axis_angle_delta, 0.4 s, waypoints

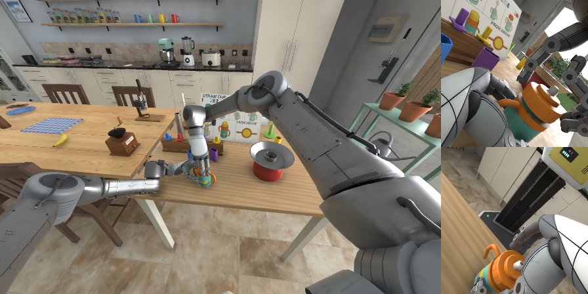R 608 -86 876, 1 1 -100, -100 7 -1, 68, tips 12 9 134, 26 92 136, 7 93 136, -11 44 71. L 615 -83 814, -68 -69 -25, -71 71 -1, 54, tips 12 -12 134, 24 -81 135, 6 -82 135, -11 -80 131. Base. Head -17 38. Camera 140 -25 1357, 75 -22 -62, -29 -96 0

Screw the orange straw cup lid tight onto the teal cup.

right position: 0.1 0.3 -0.1; rotation: -0.02 0.01 1.00 31.3; gripper: 5.4; thumb: 0.1 0.7 0.0; index: 0.0 -0.6 0.0; middle: 0.0 -1.0 0.0; ring: 0.0 0.0 0.0
left position: 0.0 0.0 0.0; rotation: 0.89 0.45 0.06 0.7; gripper: 4.0; thumb: 0.1 -3.2 -0.6; index: -0.1 1.7 -0.4; middle: 0.0 1.1 -0.3; ring: 0.0 0.3 -0.1
base: 0.0 0.0 0.0
head: 0.1 0.1
